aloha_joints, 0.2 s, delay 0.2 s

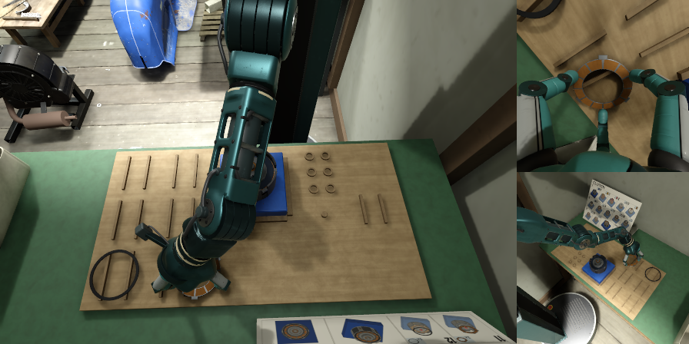R joints -2 35 34 -48 -46 -108, 590 -59 854, 3 -11 -99, -72 69 -10, 87, tips 0 -50 152, 46 26 152, -46 26 152. Torso joints 831. Base. Camera 645 93 1450, -45 -12 -89, -24 97 -1
[-0.030, 0.604, 0.594, -0.842, -0.808, -1.884, 0.59, 0.000, -0.050, 0.152, 0.046, 0.026, 0.152, -0.046, 0.026, 0.152, 0.831, 0.000, 0.000, 0.000]

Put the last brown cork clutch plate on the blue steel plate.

[-0.029, 0.477, 0.983, -0.687, -0.981, -2.141, 0.49, 0.000, -0.042, 0.151, 0.029, 0.016, 0.149, -0.028, 0.016, 0.150, 0.831, 0.000, 0.000, 0.000]
